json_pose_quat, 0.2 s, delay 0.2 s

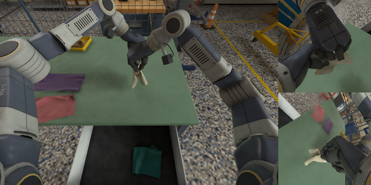R 527 6 1005, 24 2 -97, 0 100 2, 0, tips 14 37 125, 22 51 126, 4 51 126, -12 47 121, -27 49 109. L 593 8 1005, 0 -2 -100, 0 100 -2, 1, tips 15 -37 126, 22 -52 126, 4 -52 127, -12 -47 121, -27 -49 109. Base. Head 0 52. Camera 110 0 1371, 61 0 -79, 0 -100 0
{"right": {"position": [0.527, 0.006, 1.005], "rotation": [0.122, -0.001, 0.993, 0.008], "gripper": 0.000, "thumb": [0.014, 0.037, 0.125], "index": [0.022, 0.051, 0.126], "middle": [0.004, 0.051, 0.126], "ring": [-0.012, 0.047, 0.121], "little": [-0.027, 0.049, 0.109]}, "left": {"position": [0.593, 0.008, 1.005], "rotation": [0.001, 0.000, 1.000, -0.009], "gripper": 0.001, "thumb": [0.015, -0.037, 0.126], "index": [0.022, -0.052, 0.126], "middle": [0.004, -0.052, 0.127], "ring": [-0.012, -0.047, 0.121], "little": [-0.027, -0.049, 0.109]}, "base": [0.000, 0.000, 0.000], "head": [-0.001, 0.909]}

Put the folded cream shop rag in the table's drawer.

{"right": {"position": [0.487, -0.001, 1.008], "rotation": [0.120, -0.001, 0.993, 0.008], "thumb": [0.016, 0.052, 0.121], "index": [0.021, 0.044, 0.123], "middle": [0.005, 0.046, 0.123], "ring": [-0.012, 0.046, 0.121]}, "left": {"position": [0.553, 0.000, 1.007], "rotation": [0.000, 0.000, 1.000, -0.010], "gripper": 0.000, "thumb": [0.016, -0.054, 0.121], "index": [0.021, -0.043, 0.123], "middle": [0.004, -0.047, 0.124], "little": [-0.027, -0.050, 0.109]}}
